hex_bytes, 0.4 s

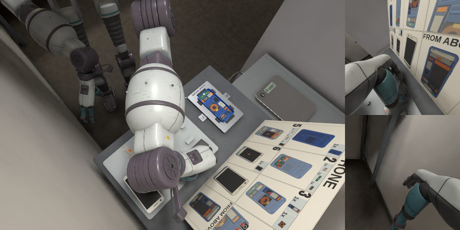R -323 909 403, 1 100 0, -22 0 -98, 119, tips 21 -14 152, 30 130 154, 6 130 155. L 105 637 78, 5 100 -7, -85 1 -53, 4, tips 24 -40 133, 27 -76 135, 9 -54 93. Base. Camera 1482, 5 93 38, 100 -5 0

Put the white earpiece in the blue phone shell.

8008008008008008000008008008008008008008008008008047FF7FB800800800FFF7FF7C08037FD8487F9800800800800800800
